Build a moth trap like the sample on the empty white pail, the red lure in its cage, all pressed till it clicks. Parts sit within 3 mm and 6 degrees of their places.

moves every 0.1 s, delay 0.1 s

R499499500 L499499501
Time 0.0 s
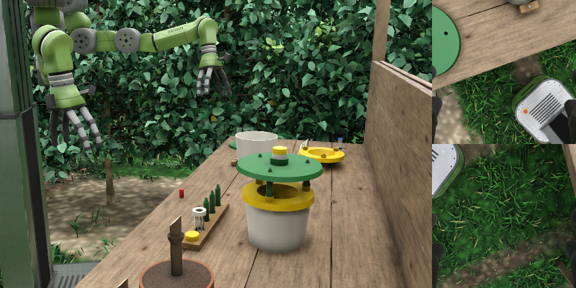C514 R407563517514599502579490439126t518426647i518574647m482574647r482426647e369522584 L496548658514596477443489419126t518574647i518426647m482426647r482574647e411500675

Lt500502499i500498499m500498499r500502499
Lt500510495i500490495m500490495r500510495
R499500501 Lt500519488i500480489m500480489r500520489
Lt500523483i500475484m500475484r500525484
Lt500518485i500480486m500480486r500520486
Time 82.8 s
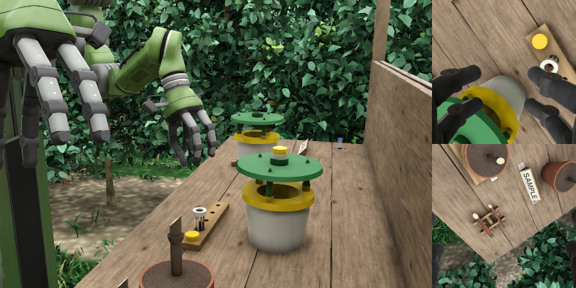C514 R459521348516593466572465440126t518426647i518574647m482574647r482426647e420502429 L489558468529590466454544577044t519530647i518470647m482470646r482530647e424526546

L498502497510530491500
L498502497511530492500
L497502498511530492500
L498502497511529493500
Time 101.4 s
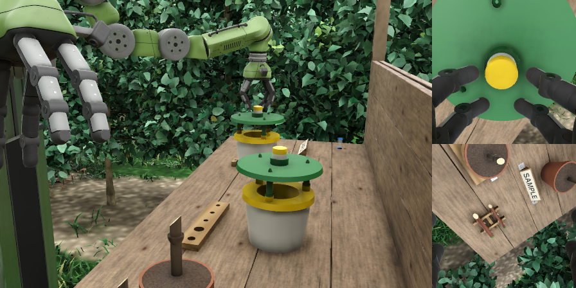C514 R459521348516593466572465440126t518426647i518574647m482574647r482426647e419501429 L533554617498600502402499482044t518528646i518468646m482475646r482523647e463502587

L498484500500500499500t500512500i500489500m500487500r500514500
L498473500501500495500t500514500i500485500m500484500r500516500
L498466500503500489500i500490500m500488500e485503495
L497466500506500483500i500497500
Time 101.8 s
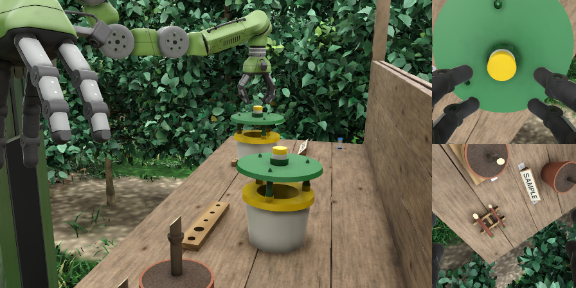C514 R459521348516593466572465440126t518426647i518574647m482574647r482426647e419501429 L533547617502600503402502482063t518538646i518459647m482464647r482536647e462500587

L496470499508500478500i500501500
L496474499508500477500i500502500
L496478500507500479500
L498484501506500485500
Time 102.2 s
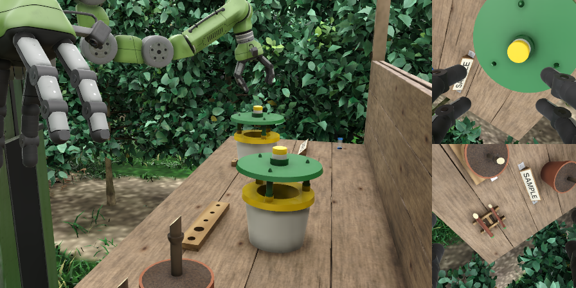C514 R459521348516593466572465440126t518426647i518574647m482574647r482426647e419502429 L533534616531594513407533484071t518543647i518456647m482457647r482543647e449508582

L499491501504500490500
L500496501
L499499501
hold
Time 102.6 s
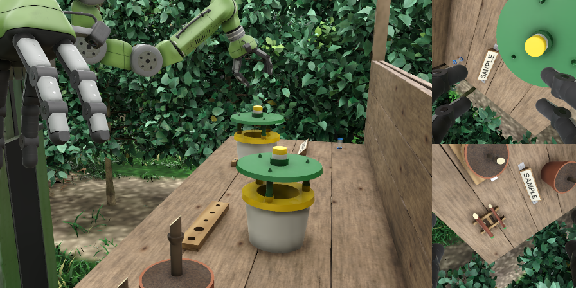C514 R459521348516593466572465440126t518426647i518574647m482574647r482426647e420502429 L533529617546587519414548486070t518543647i518457647m482457646r482543647e443514580

hold
L498499501500500499500
hold
hold
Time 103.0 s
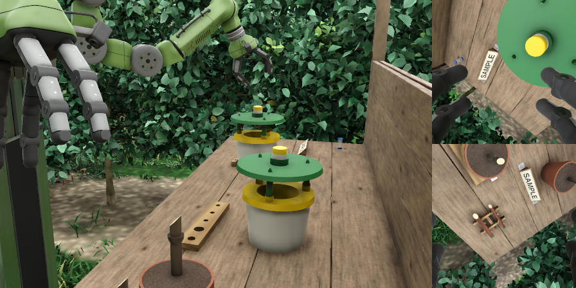C514 R459521348516593466572465440126t518426647i518574647m482574647r482426647e420502429 L533529617546587519414549486070t518543647i518457647m482457646r482543647e443514580

hold
L500500500
hold
hold
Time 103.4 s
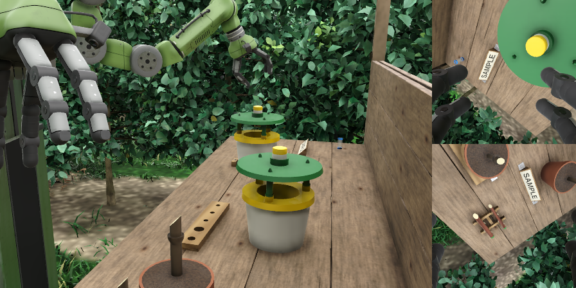C514 R459521348516593466572465440126t518426647i518574647m482574647r482426647e420502429 L533529617546587519414549486070t518543647i518457647m482457646r482543647e443514580

hold
hold
hold
hold
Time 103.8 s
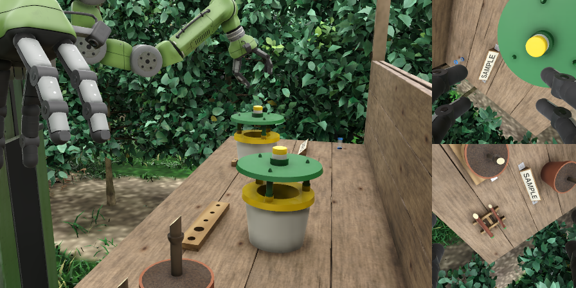C514 R459521348516593466572465440126t518426647i518574647m482574647r482426647e420502429 L533529616546587519414549486070t518543647i518457647m482457646r482543647e443514579

hold
hold
hold
hold
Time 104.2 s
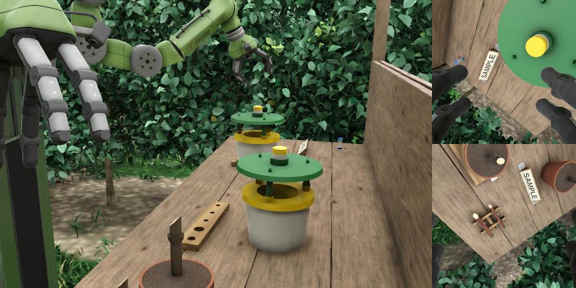C514 R459521348516593466572465440126t518426647i518574647m482574647r482426647e420502429 L533529616546587519414549486070t518543647i518457647m482457646r482543647e443514579

done
